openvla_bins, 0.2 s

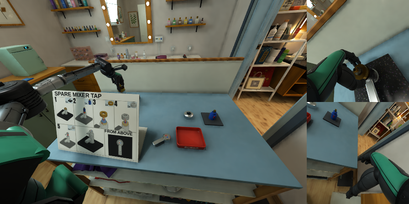R 435 241 249, 5 79 61, 46 -56 69, 96, tips 15 -12 123, 21 106 124, 4 106 125, -13 107 122, -28 104 102. L -232 -103 726, 6 79 62, 1 62 -79, 46, tips 15 -14 124, 24 -75 126, 6 -75 125, -10 -41 66, -21 -39 60. Base. Head 27 32. Camera 488, -5 -79 -62

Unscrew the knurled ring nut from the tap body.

128 128 128 128 128 128 255 128 128 128 128 128 128 128 128 128 128 128 128 128 128 128 128 128 129 128 128 128 117 128 128 128 128 127 128 128 130 128 128 128 128 128 128 128 128 128 128 128 128
